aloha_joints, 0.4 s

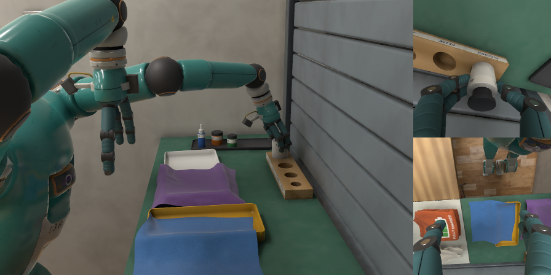R joints 152 83 -75 127 133 -101 -8, 328 -176 243, 0 0 -100, 0 100 0, 126, tips 0 -75 146, 12 74 147, -12 74 147. L joints 142 5 124 72 -98 -62 -120, 713 321 70, 37 10 -93, -27 96 0, 42, tips 0 31 145, 12 -28 146, -12 -27 146. Torso joints 335. Base. Camera 484 -841 477, 0 95 -31, 100 -1 -3
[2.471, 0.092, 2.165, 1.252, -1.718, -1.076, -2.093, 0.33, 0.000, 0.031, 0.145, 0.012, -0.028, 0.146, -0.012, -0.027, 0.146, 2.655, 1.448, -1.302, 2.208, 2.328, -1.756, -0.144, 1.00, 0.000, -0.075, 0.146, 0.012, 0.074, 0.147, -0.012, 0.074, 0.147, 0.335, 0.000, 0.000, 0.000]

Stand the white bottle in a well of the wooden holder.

[2.468, 0.090, 2.166, 1.254, -1.714, -1.073, -2.096, 0.37, 0.000, 0.035, 0.145, 0.012, -0.031, 0.146, -0.012, -0.030, 0.146, 2.655, 1.448, -1.302, 2.208, 2.328, -1.756, -0.144, 1.00, 0.000, -0.075, 0.146, 0.012, 0.074, 0.147, -0.012, 0.074, 0.147, 0.335, 0.000, 0.000, 0.000]
